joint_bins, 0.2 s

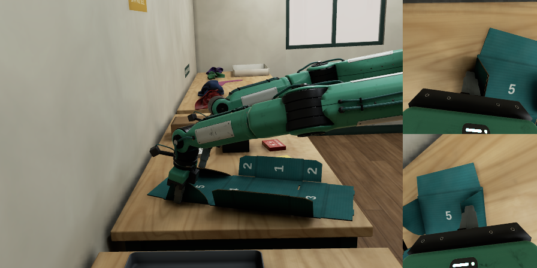R joints 79 9 -93 38 89 -59 30, 849 -82 848, 28 20 -94, 2 -98 -21, 0. L joints 82 8 -110 34 102 -54 24, 854 134 815, 27 -12 -95, -3 -99 12, 0. Torso joints 631. Base. Camera 403 1151 1316, 33 -91 -26, -94 -32 -5

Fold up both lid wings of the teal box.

137 135 121 139 123 119 135 0 130 135 132 136 131 129 126 0 127 128 128 128
